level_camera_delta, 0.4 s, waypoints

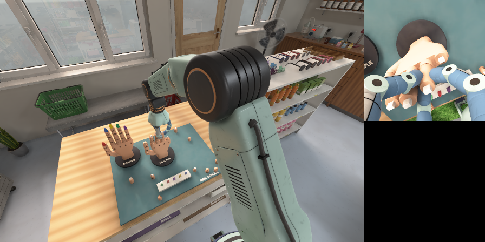R -101 523 474, 0 100 0, 82 0 -57, 11, tips 0 -10 145, 14 8 145, -13 7 145. Base. Camera 712, 0 68 73, 100 0 0

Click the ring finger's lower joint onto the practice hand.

R502498500499501500518t500529480i465480470m536479469 B500500500
